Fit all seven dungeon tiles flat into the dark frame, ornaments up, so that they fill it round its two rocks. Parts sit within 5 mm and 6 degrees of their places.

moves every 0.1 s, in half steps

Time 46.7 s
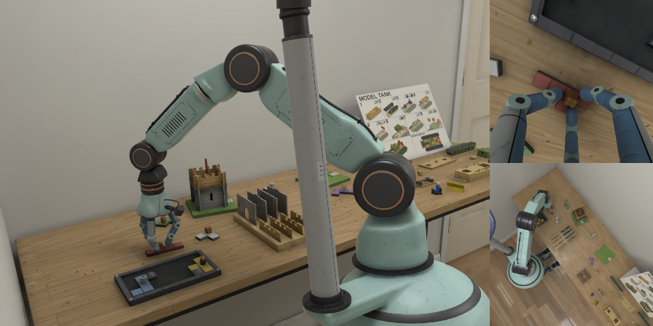C519 R433649524500600500409500458030t500477646i520511646m480512646e501534505

hold
R500500500
hold
Rt500508500i494497501m506496501
Rt500510500
Ri494496501m506496501
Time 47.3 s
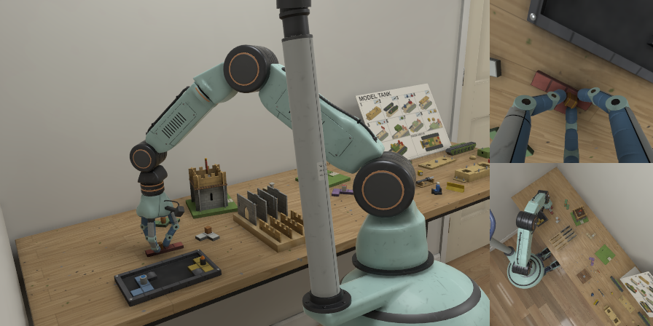C519 R433650524499600500409499458019t500484646i516509647m484509647e501534505

Rt500504500i493496499m507496499
Ri495497499m505497499
Ri494497499m506497498
Rt500502500i492496498m509496497
Ri489496497m511495496
Rt500503499i487496495m512495495
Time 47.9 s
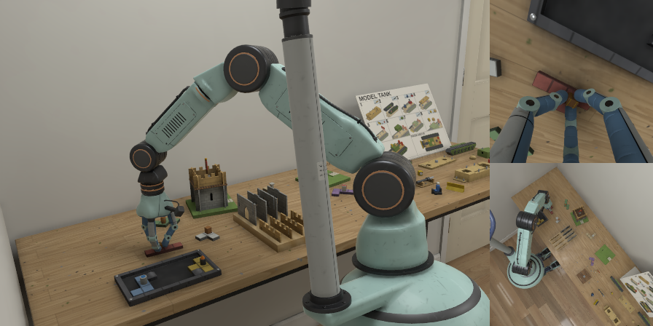C519 R433649524499600500409499458012t500485647i512506648m487506648e501534505

Rt500504498i486496493m514495493
Rt500505497i486497493m515496492
hold
hold
R500490500
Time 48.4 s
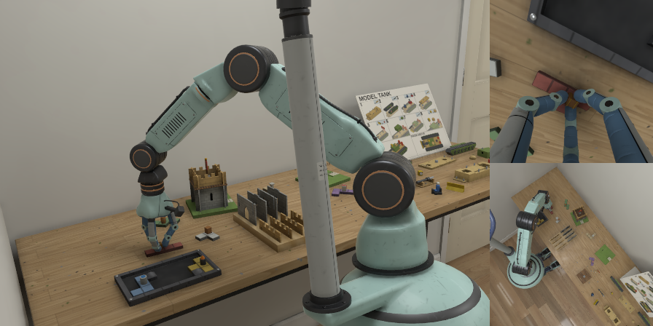C519 R433650524499600500409499458012t500486647i512506648m487506648e501534505

R500476500
R500452500
R500432500
R500420500
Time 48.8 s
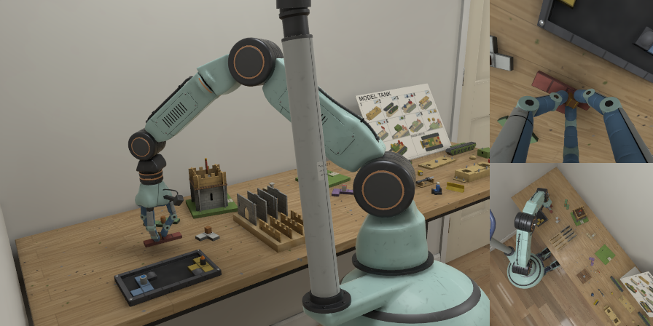C519 R433642524499600500409499458012t500486647i512506648m487506648e504530504

R500426500
R500454500
R500484500
hold
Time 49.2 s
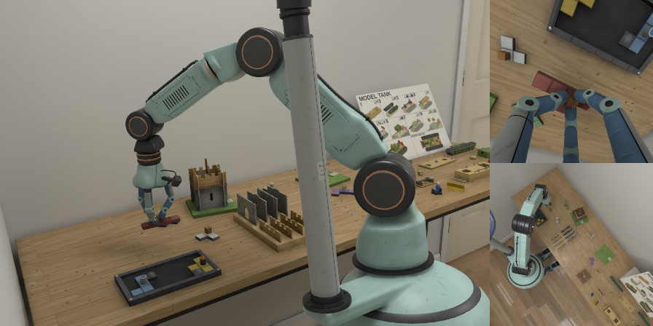C519 R433629524499600500409499458012t500486646i512506648m487506648e508526502

hold
hold
hold
R502500498500510500500
R505500495500522500500
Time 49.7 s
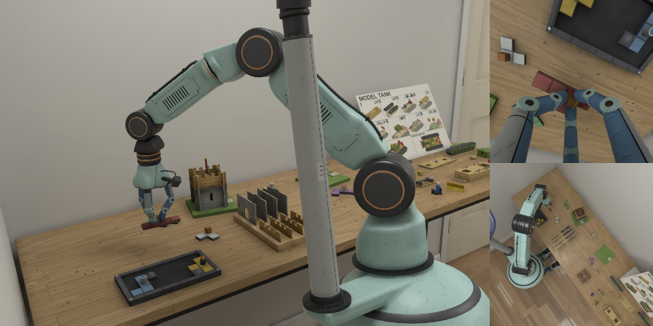C519 R433630524499600500409499459012t500486646i512506648m487506648e508526502

R509500493500538500500
R511500491500556500500
R514500486500572500500
R518502484500582500500
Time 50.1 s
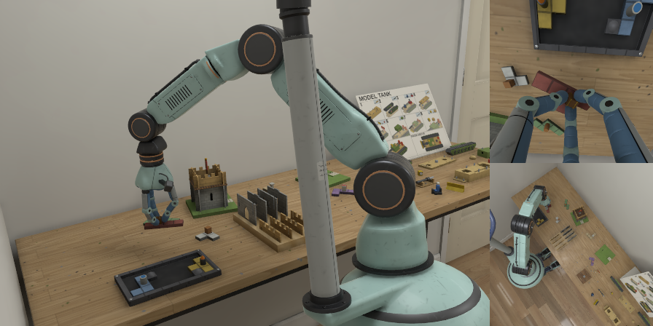C519 R436630522500600500400500501012t500486646i512506648m487506648e509524501

R520502483500584500500
R520502483500586502500
R518504484500586502500
R518506484498586500500
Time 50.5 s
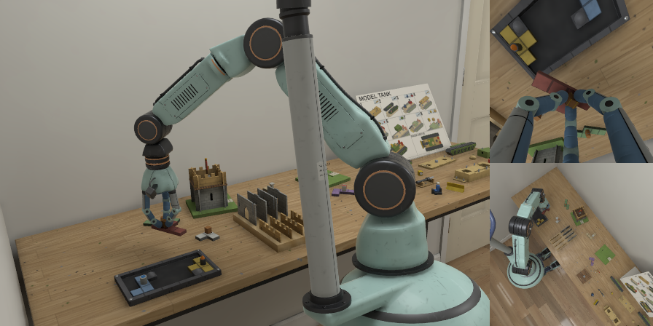C519 R440630518499600501416499554012t500486646i512506648m487506648e512521500

R518506484498586500500
R518506484500588500500
R520506483500584500500
R520506483500584500500
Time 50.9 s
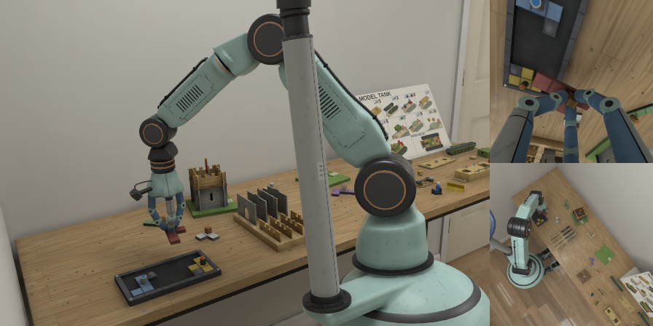C519 R444632514500600501473499596012t500486646i512506648m487506648e514519499

R518506484500588500500
R518506484500588500500
R520506483500586502500
R518508484500584502500
